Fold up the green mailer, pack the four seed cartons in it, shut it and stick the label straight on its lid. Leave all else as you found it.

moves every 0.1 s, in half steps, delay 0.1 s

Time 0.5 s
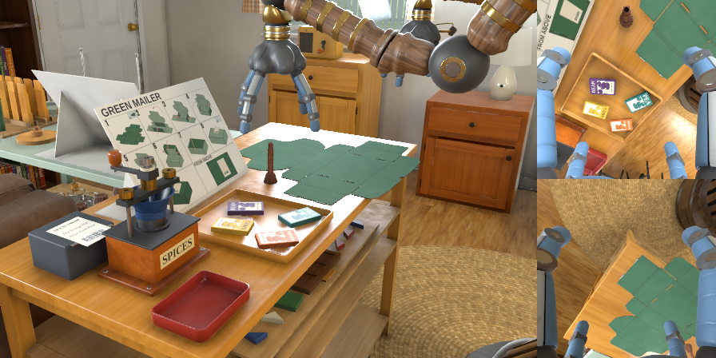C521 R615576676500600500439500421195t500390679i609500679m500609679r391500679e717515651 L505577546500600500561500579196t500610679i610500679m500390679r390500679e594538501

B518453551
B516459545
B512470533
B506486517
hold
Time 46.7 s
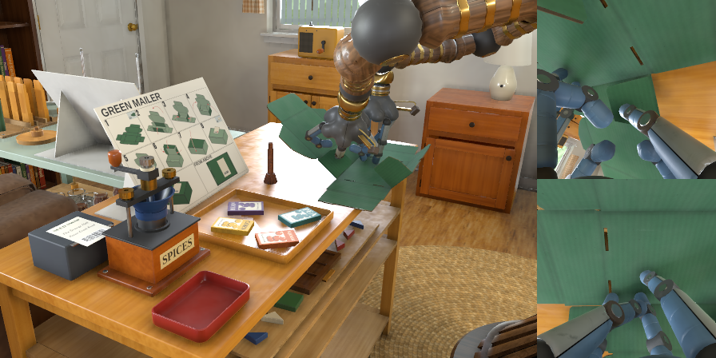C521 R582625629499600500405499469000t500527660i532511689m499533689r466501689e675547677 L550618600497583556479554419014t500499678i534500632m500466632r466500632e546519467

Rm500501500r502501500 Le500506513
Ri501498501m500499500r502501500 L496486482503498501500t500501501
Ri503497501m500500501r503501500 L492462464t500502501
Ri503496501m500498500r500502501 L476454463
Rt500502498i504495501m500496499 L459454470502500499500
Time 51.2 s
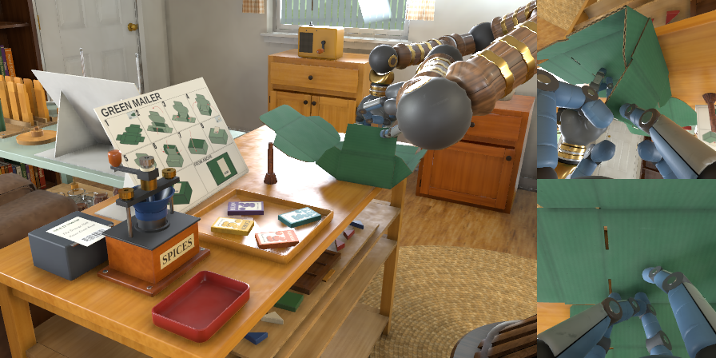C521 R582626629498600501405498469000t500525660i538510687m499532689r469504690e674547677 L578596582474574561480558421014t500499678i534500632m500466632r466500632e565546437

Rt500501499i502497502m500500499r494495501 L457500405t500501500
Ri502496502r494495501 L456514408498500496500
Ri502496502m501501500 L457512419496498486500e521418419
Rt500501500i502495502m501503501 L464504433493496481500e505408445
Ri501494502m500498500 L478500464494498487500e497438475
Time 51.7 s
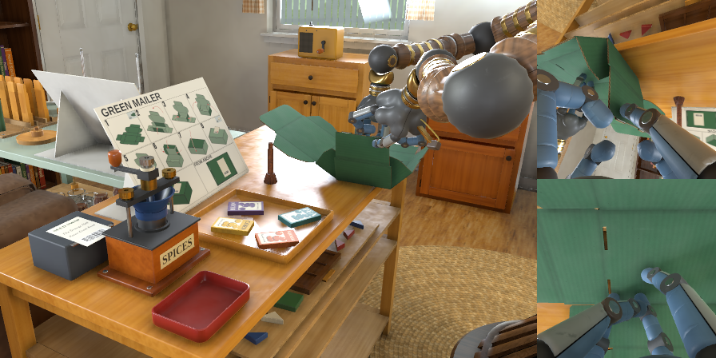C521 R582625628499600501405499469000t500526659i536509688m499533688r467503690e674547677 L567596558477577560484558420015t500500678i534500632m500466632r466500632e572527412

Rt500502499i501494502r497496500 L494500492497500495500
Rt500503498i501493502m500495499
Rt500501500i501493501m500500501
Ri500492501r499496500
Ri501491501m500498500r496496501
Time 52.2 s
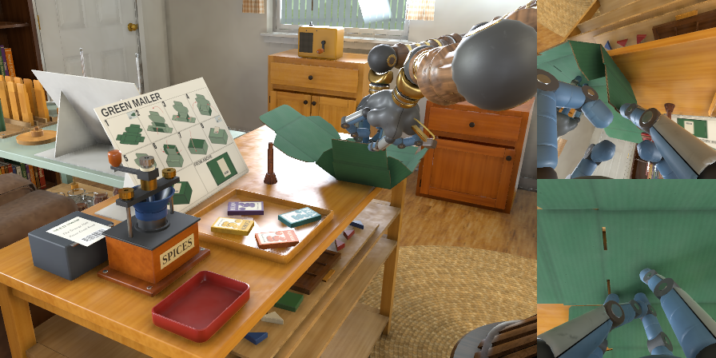C521 R582625628499600499405499469000t500527660i534508690m499535689r466503689e674547677 L565596555480578559487557419015t500500678i534500632m500466632r466500632e572524412

Ri500491501m500495499
Ri501490501m500499500r496497501 L504502503
Ri504490501m500499500r497497501
Ri501490500
Ri502489500
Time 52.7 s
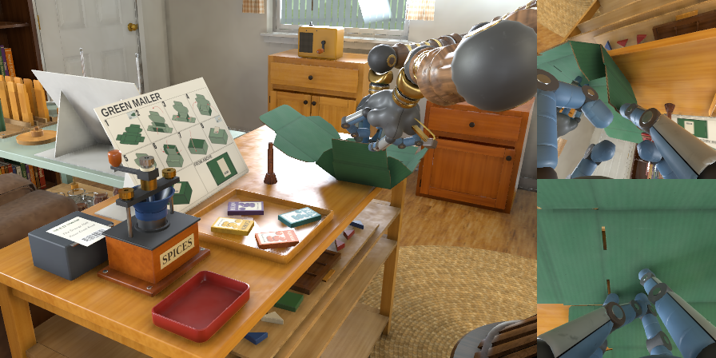C521 R581625628499600500405499469000t500527660i532506690m499535690r467503689e674547677 L565596555480578559487557419015t500500678i534500632m500466632r466500632e572525412

Ri501491500r498498501
Ri507500501r500498501 L497496495494496492500
Ri506506501 L489488485486492480500
Ri506507501m499497500 L491482500478486473500
Ri504504501 L505478529470480470500
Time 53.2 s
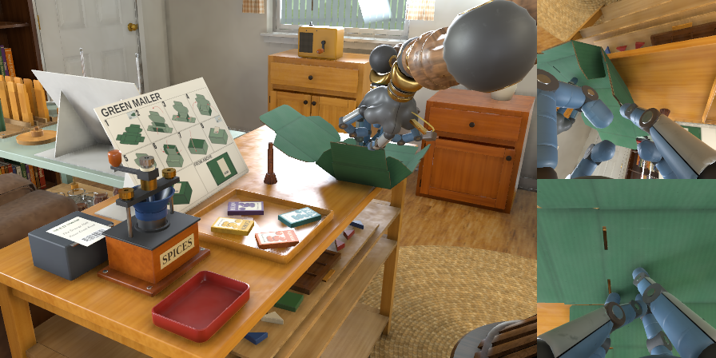C521 R582625629497600501405498469000t500527660i527502689m499535690r468503690e675547677 L564594553487585550498551414015t500500678i534500632m500466632r466500632e566516416

Ri505504501m499496500r501498500 L518474551464476471500e409444636
Ri506504501m500495499 L522472560461476474500e415444653
Rm499494499r502498499 L521474563462476476500e432454656
Rt500501499i507504500r504498498 L521474563463476473500e449462650
Ri507503500r503498499 L517480545473484480500e471478611
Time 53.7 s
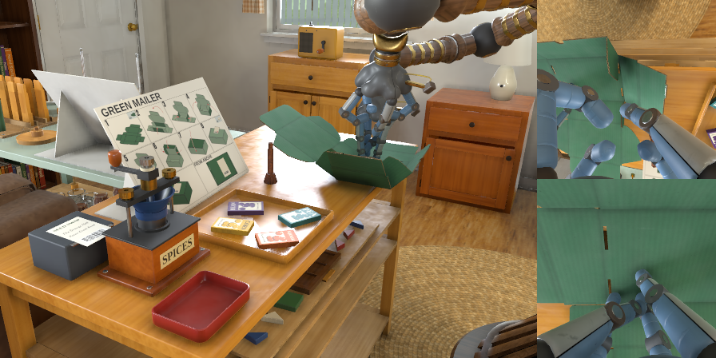C521 R582625629497600500405497469000t500526661i528506689m500535691r469504690e675547678 L569587567503598518529516406015t500500678i534500632m500466632r466500632e546503454

Ri508502500m498494498r496497500 L509492520488494493500
Rt500501499i508499501m497495498 L504500503
Rt500500499i506498501m497494498
Rt500500499i504498501m497493498r498498500 L500502500500500500500
Rt500501499i505498501r497499501
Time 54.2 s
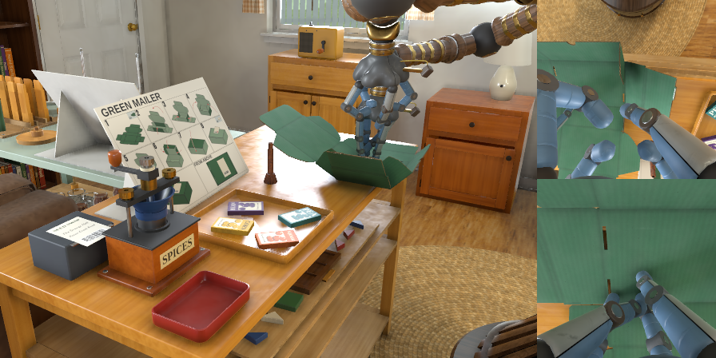C521 R582625629497600501405497469000t500526661i527507689m499535690r467503689e675547678 L570586569506599512532510406015t500500678i534500632m500466632r466500632e545502460

Ri506498501m498492498r497499501 Lt500501501i500500501m500500501r500500501
Rt500502499i507498501r496499501 Lt500519507i505500515m500495515r495500515
Ri507498501m498491498r498499501 Lt500556513i527500539m500473539r473500539
Ri507500501 Lt500583507i558500545m500442545r442500545
Ri506500501m498490498 Lt500581496i564500531m500436531r436500531
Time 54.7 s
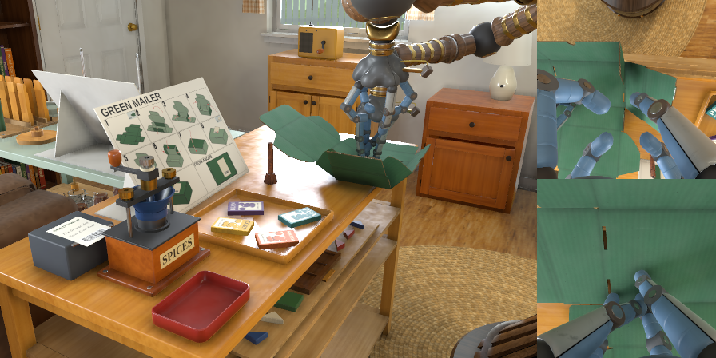C521 R582625629497600501405497469000t500527661i527505689m500535690r468503689e675547678 L570586569506599512532510406090t500551691i559500669m500442670r442500670e545502460

Rt500501500i506501501r499500501 Lt500559488r454500510
Rm497489497 Li521500500m500479500r479500500
Rt500500499m497488497 Li511500498m500489498r489500498
Rt500502498i506500501r501500499 Lt500504498
Rt500502498r504500499 Lt500501499
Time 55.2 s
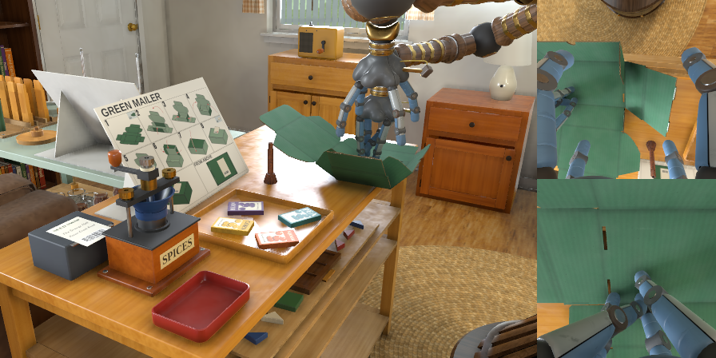C521 R582625629497600501405497469000t500526661i526505689m499535690r469503690e675547678 L570586570506599512532510406196t500609679i608500679m500392679r392500679e545502460

Rt500500499m497487496r502500499
Rr496500501
R509524500497500493500t500499500r497500500 L503504507t500491500i494500500m500506500r505500500
R508522498492500497500t500503497r495499501 L505506520498500501500t500487500i489500500m500511500r511500500
R506520499488500499500m499495498 L507510530496500502500t500488500i488500500m500512500r511500500
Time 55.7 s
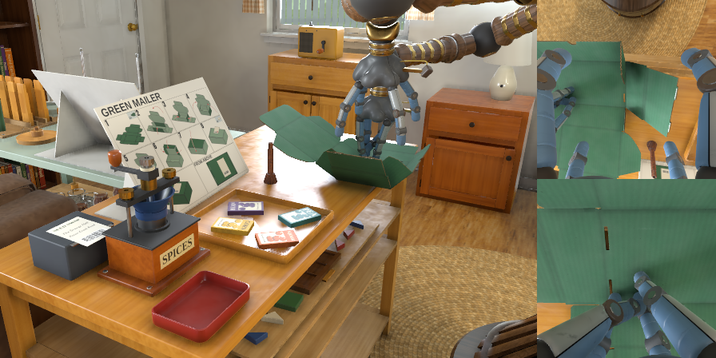C521 R582626629497600501405497469000t500525662i525505688m498530689r469505689e676547678 L571586571506599512532509406186t500602679i604500679m500396679r396500679e545502463

R506518499487500500500m500502500r495498501 L508510531495500503500t500492500i489500500m500511500r511500500
R506518499485500501500t500502497m501504500 L508512531495500503500t500495500i489500500m500511500r511500500
R506516499485500501500m501505500r494497501 L508510531497500504500t500496500i489500500m500511500r511500500
R507516497485498501500m500506500r493497501 L506510531497500504500t500495500i489500500m500511500r511500500
R505514497485498501500t500501500m500508501 L506510531496500502500t500493500i489500500m500511500r511500500e497494546
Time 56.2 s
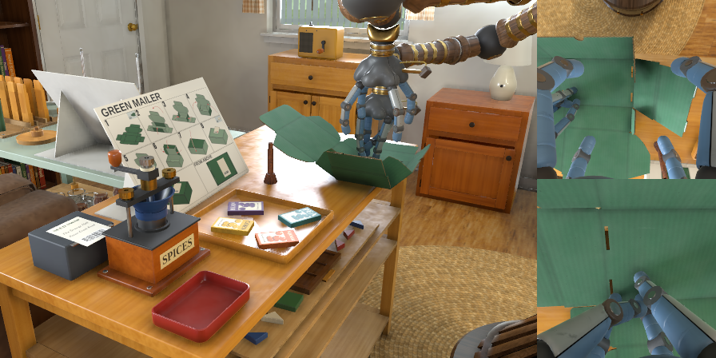C521 R582625630493600493405492469000t500527659i525505688m499536689r469505689e681549679 L572589580504600508532506405158t500592679i586500679m500414679r413500679e543503475

R505514497485500501500t500496504m500501501r495496501 L508512531496500502500t500492500i489500500m500511500r511500500e498494547
R505514497486500502500t500497504m500501501r497496501 L508512531495500503500t500492500i489500500m500511500r511500500e500502551
R507512497486498502500t500499501 L507510530t500492500i488500500m500511500r511500500e502506546
R506512495486498502500t500500501m500495499 L507510530497500504500t500491500i488500500m500512500r511500500
R505512496487500502500t500503498 L505512529497500504500t500491500i488500500m500512500r512500500
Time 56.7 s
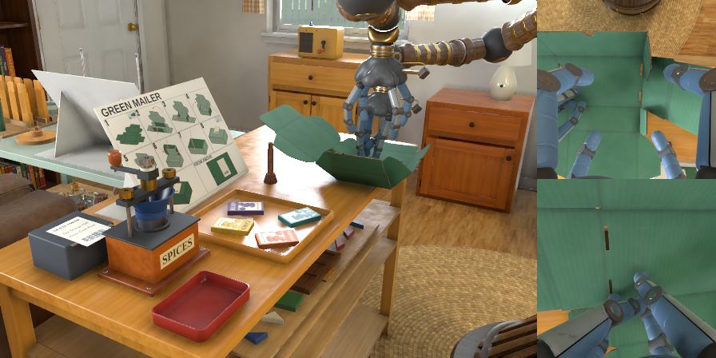C521 R582625630489598484406485470000t500525662i525505688m499539690r468504689e687552679 L574591589502600503532503405130t500579679i570500679m500430679r429500679e543503488

Rt500503498m500494500 L507514528496500502500t500491500i488500500m500512500r512500500
Rt500504497m500495500 L506518526496500502500t500490500i488500500m500512500r512500500
Rt500500501m500498500r497495501 L506522522t500489500i488500500m500512500r513500500
Rt500501499 L505526515499500503500t500488500i487500500m500513500r513500500
Rt500503497m500497500r497495501 L504528509t500488500i487500500m500513500r513500500
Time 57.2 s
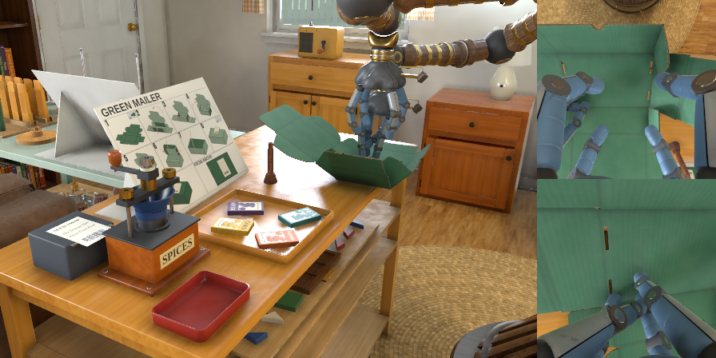C521 R582624630488598482406483471000t500527661i525505688m499535690r469504689e688553679 L575596595501600500532500405096t500563679i552500679m500448679r448500679e545506497

Rt500501499m500498500 L501528506t500488500i487500500m500513500r513500500
Rt500501499 L501528502500500500500t500488500i487500500m500513500r513500500e502510510
Rt500503498m500495499 L502530499t500487500i494500500m500506500r506500500
Rm500496499 L502530499t500487500i494500500m500506500r506500500
Rt500502497r497495502 L501530497t500487500
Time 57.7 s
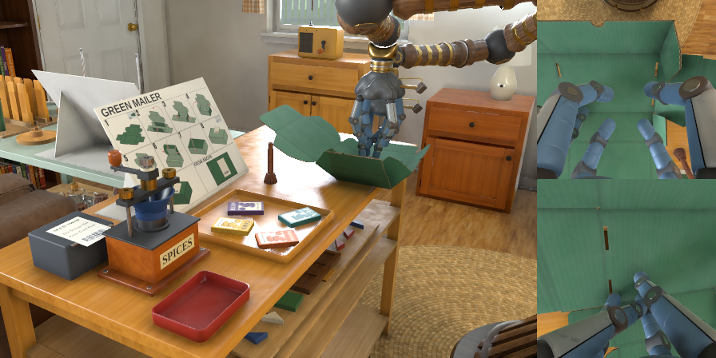C521 R582624630488598482406483471000t500528661i525505688m499536691r469504689e688553679 L575604596500600500532500405062t500543679i538500679m500462679r462500679e545509500

Rt500502498 L499530498t500497498i491500497m500509497r509500497
Rm500497499r495494502 L499532498t500488495i479500491m500521491r521500491
R503514492t500500499r494494501 L502540499t500498499i498500499m500502499r503500499
Rt500501498 L502546499t500490498i492500497m500508497r509500497e504522505
Rt500501499m500499500r495494501 L501548497t500488496i489500494m500512494r512500494e505522506
